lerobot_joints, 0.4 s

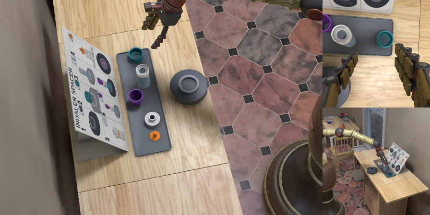R joints 16 16 58 36 12 49 134, 809 -177 1086, 39 6 -92, 37 -92 10, 68. Torso joints 278. Camera 632 876 2612, 7 -45 -89, -100 -10 -3
{"j1.pos": 16.1, "j2.pos": 16.2, "j3.pos": 57.6, "j4.pos": 35.9, "j5.pos": 12.5, "j6.pos": 49.4, "j7.pos": 134.4, "grip.pos": 51, "t1.pos": 277.8}

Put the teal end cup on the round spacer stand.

{"j1.pos": 19.0, "j2.pos": 21.4, "j3.pos": 56.4, "j4.pos": 32.6, "j5.pos": 22.9, "j6.pos": 47.3, "j7.pos": 131.6, "grip.pos": 52, "t1.pos": 277.8}
